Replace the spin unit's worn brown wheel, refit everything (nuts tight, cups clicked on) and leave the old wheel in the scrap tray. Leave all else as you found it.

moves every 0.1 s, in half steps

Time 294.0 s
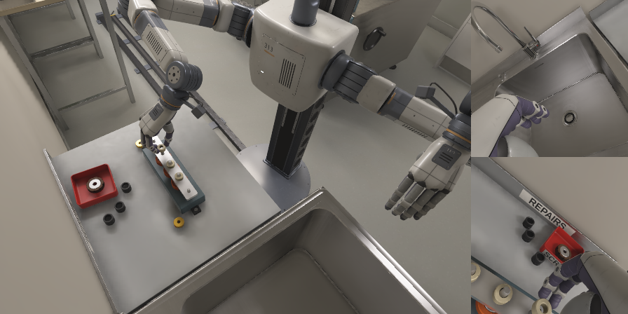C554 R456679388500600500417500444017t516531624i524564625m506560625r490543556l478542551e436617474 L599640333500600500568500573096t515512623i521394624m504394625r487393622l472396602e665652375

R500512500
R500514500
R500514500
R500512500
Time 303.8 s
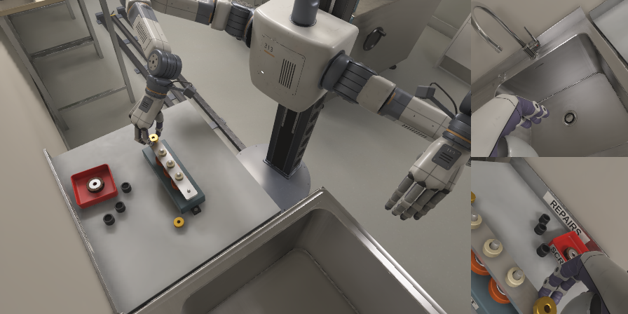C554 R448683399500600500442500418021t515529624i524564625m506565625r490542556l478542551e430622496 L599640333500600500568500573096t515512623i521394624m504394625r487393622l472396602e665653375

hold
R500502500t502515496i499492498m500493498r500501500
Rt500505499i500497499m500498499
Rt500499500i500501500m500501500r500499500
Rt500497500i500503500m500503500r500499500
R495502493t500495500i499505500m500505500
R491502482t500492500i499510500m500509500r500499504l501498502
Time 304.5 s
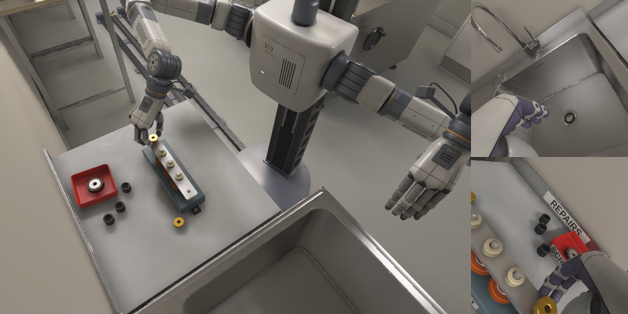C554 R448683398500600500442500418028t515525624i524567626m506568625r490542556l478542551e430623496 L599640333500600500568500573096t515512623i521394624m504394625r487393622l472396602e665653375

R499500466i500508500m500506500l500499503
R507500454t501497500i500504500r500499507l500499504
R491500454m501500500l500499503
R465500464t502505499r500500504l501498504
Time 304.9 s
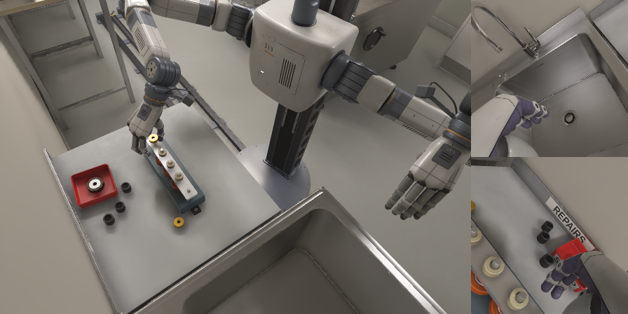C554 R448684392501600500442500418046t515513625i523574626m506574625r490540562l478541555e431622488 L599640333500600500568500573096t515512623i521394624m504394625r487393622l472396602e665653375

R449502493t500507499
R450502521t497507499r500500502l501499503
R469502547t493504500
R498504560t491498501
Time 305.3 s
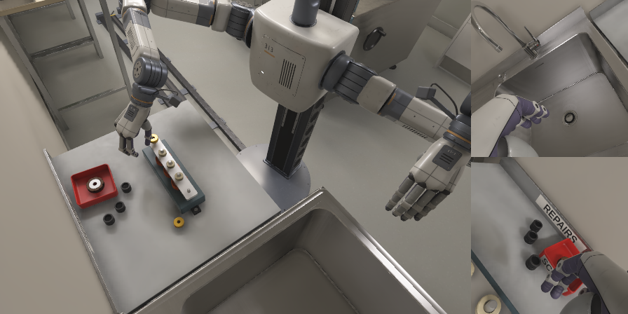C554 R439683392500600499442500419032t519528623i523574626m507574625r490540566l479538559e430624492 L599640333500600500568500573096t515512623i521394624m504394625r487393622l472396602e665653375

R531504541t492493501
R552502512t496490501
R549500475t499493501e507484459
R529500454t504495501
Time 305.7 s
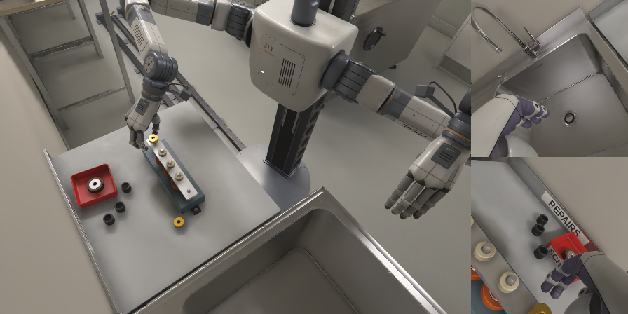C554 R447684396500600500442500419043t506516624i523574626m507574625r490540566l479538559e430623493 L599640333500600500568500573096t515512623i521394624m504394625r487393622l472396602e665653374

R495500452t508501501
R466500462t508508500
R449500490t504511500
R448502520t498513499
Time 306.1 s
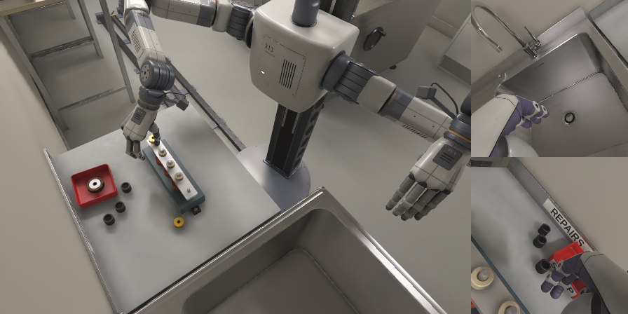C554 R444684388501600500442500418044t523515625i523574626m507574625r490540566l479538559e431623488 L600640333500600500568500573096t515512623i521394624m504394625r487393622l472396602e665653374

R467502548t493509499
R498504560t490501500
R530504542t492494501
R551504510t496490501
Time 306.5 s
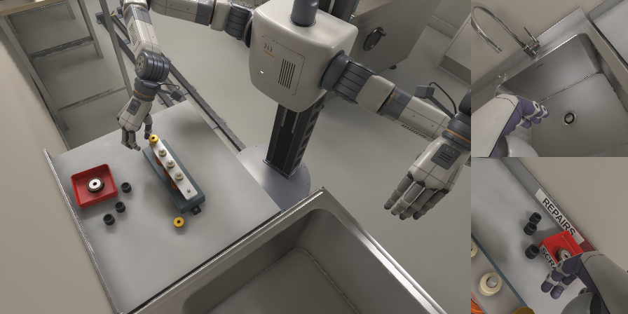C554 R440684397500600499442500419030t514529623i523574626m507574625r490540566l479538559e430624497 L599640333500600500568500573096t515512623i521394624m504394625r487393622l472396602e665653374

R549500475t500491501
R532500454t505494501
R499500450t509501501
R467500461t509508500e504496473
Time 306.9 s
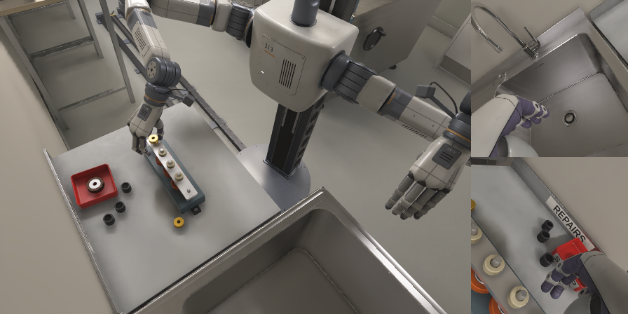C554 R448684391500600500442500418049t513510625i523574626m507574625r490540566l479538559e431623488 L599640333500600500568500573096t515512623i521394624m504394625r487393622l472396602e665653374

R449502490t504511500
R448500520t499511499
R467502548t494507499
R496504559t491500500
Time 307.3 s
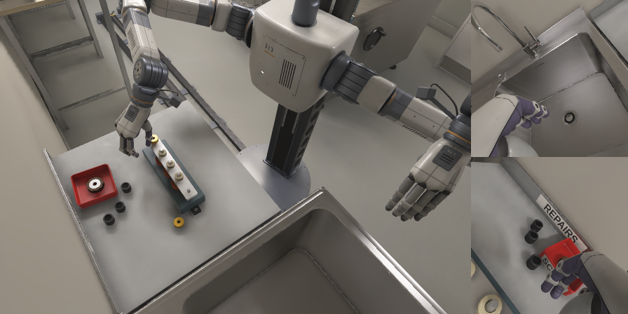C554 R440684392500600500442500419031t521528623i523574626m507574625r490540566l479538559e430624492 L599640332500600500568500573096t515512623i521394624m504394625r487393622l472396602e665653375

R530504542t492494501
R552504512t496489502
R549502475t499489502
R533502452t505492501
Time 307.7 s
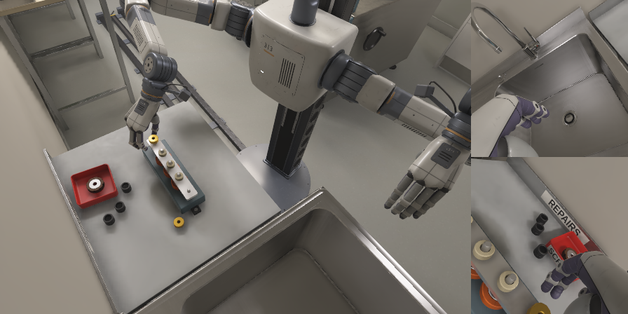C554 R446684396500600500442500419043t506516624i523574626m507574625r490540566l479538559e430624493 L599640333500600500568500573096t515512623i521394624m504394625r487393622l472396602e665653375

R499502450t509500501
R466500462t508507500
R448500491t504510500
R448500520t499512499e496500533
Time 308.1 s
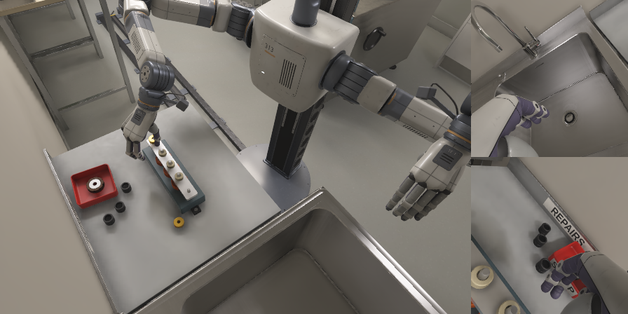C554 R444684388501600500442500418045t523514625i523574626m507574625r490540566l479538559e431624488 L600640332500600500568500573096t515512623i521394624m504394625r487393622l472396602e665653375

R467502548t492509499
R495504560t490501500
R530504542t491494501
R554502510t495490501
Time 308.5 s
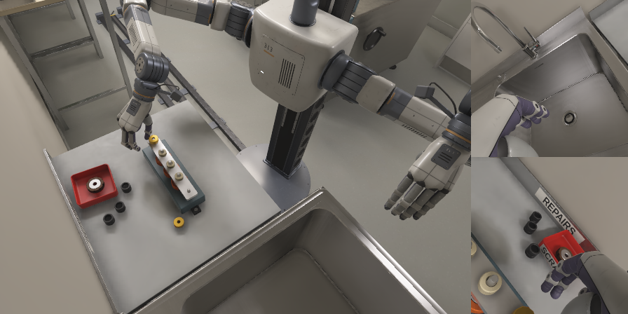C554 R441685397501600500442500419032t513527623i523574626m507574625r490540566l479538559e430624496 L599640333500600500568500573096t515512623i521394624m504394625r487393622l472396602e665653375

R556498481t498492501
R548500472t504494501
R540500499t507499501
R529500531t506502500
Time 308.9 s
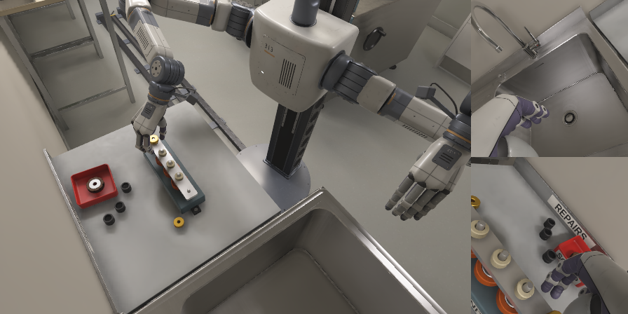C554 R451685395500600500442500418042t512517624i523574626m507574625r490540566l479538559e431623491 L599640332500600500568500573096t515512623i521394624m504394625r487393622l472396602e665653375

R490498554t503503500
R450498552
R441502516m499496499e499504536
R458502476i499496499
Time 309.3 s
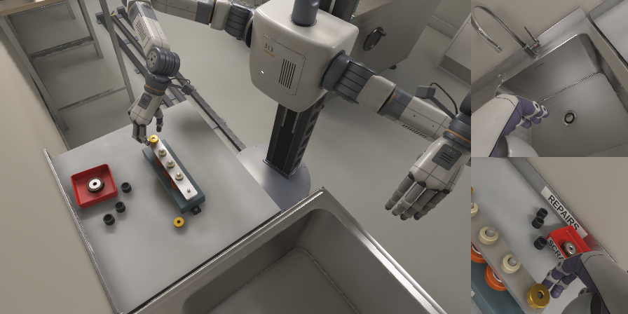C554 R445684403500600499442500418041t515519624i524576626m507575625r490540566l479538559e430625501 L599640333500600500568500573096t515512623i521394624m504394625r487393622l472396602e665653375

R506500448
R550500448
R561500485
R541500526t504505500
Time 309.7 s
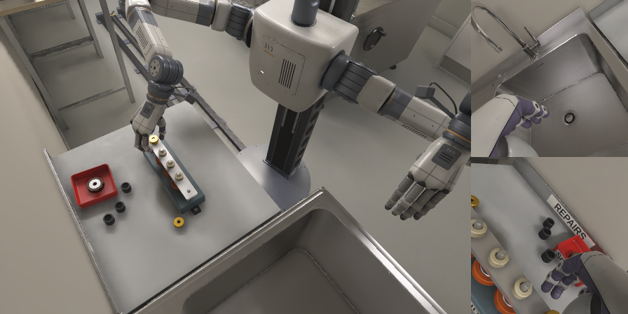C554 R451684395500600500442500418041t514518624i523574625m506574625r490540566l479538559e431623491 L599640333500600500568500573096t515512623i521394624m504394625r487393622l472396602e665653375

R491500552
R447498552
R439502518
R458502476e501498486
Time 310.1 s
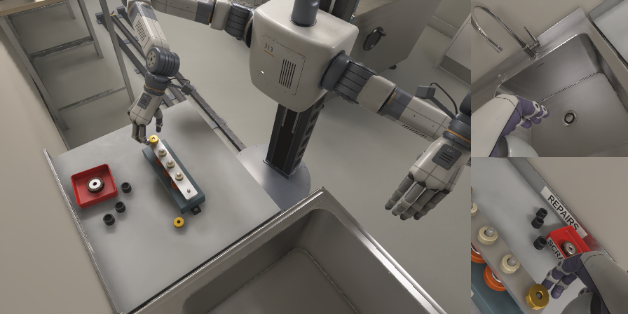C554 R445684403500600499442500418040t515520624i524575625m506574625r490540566l479538559e430625501 L599640333500600500568500573096t515512623i521394624m504394625r487393622l472396602e665653375

R507500449e505486443
R550498448
R561498485t502501500
R541500526
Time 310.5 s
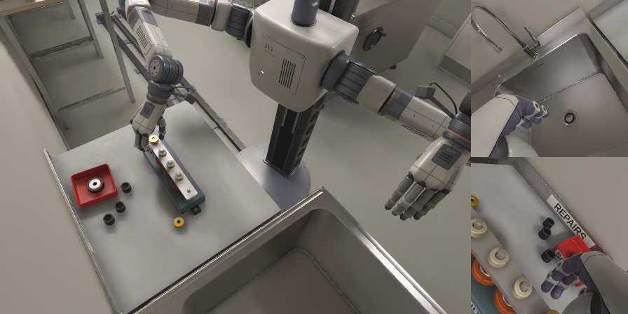C554 R451684395500600500442500418040t514519625i523574625m506574625r490540566l479538559e431622491 L599640333500600500568500573096t515512623i521394624m504394625r487393622l472396602e665652375

R491500552
R453500552
R462502515
R495502478m500497500
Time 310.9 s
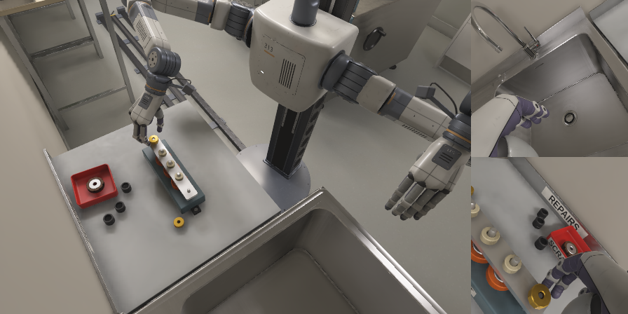C554 R447684403500600499442500419041t515520625i524576625m506574625r490540566l479538559e430624500 L599640333500600500568500573096t515512623i521394624m504394625r487393622l472396602e665653375

R510500469i500496500m500499500
Ri500499500
hold
hold
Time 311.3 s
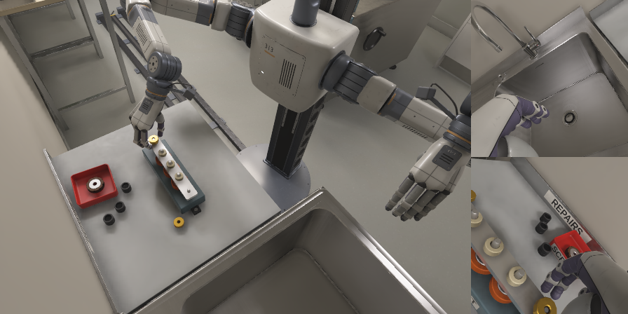C554 R448684399500600500442500418038t515520624i524573625m506573625r490540566l479538559e430624496 L599640333500600500568500573096t515512623i521394624m504394625r487393622l472396602e665653375

Rm500501500
hold
hold
hold
